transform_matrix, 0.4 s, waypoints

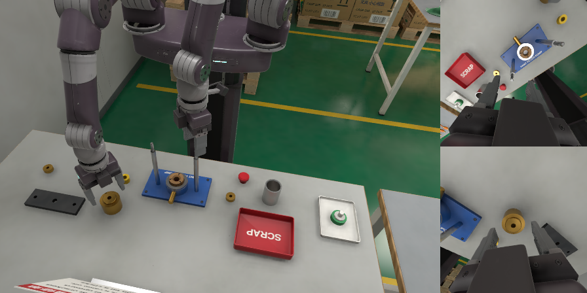R 500 -176 894, -1 0 -100, 76 -65 0, 74. L 396 53 1041, 0 1 -100, -77 -64 -1, 57. Base. Camera 935 196 1596, -69 -10 -71, -18 98 5
right matrix: 0.646 0.763 -0.007 0.500 0.763 -0.646 0.000 -0.176 -0.005 -0.005 -1.000 0.894; gripper: 0.074
left matrix: 0.642 -0.767 0.001 0.396 -0.767 -0.642 0.009 0.053 -0.006 -0.007 -1.000 1.041; gripper: 0.057
base: 0.000 0.000 0.000

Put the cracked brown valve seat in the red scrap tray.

right matrix: 0.647 0.763 -0.008 0.500 0.763 -0.647 0.000 -0.176 -0.005 -0.006 -1.000 0.894
left matrix: 0.636 -0.772 -0.001 0.395 -0.772 -0.636 0.000 -0.006 -0.001 0.001 -1.000 0.993
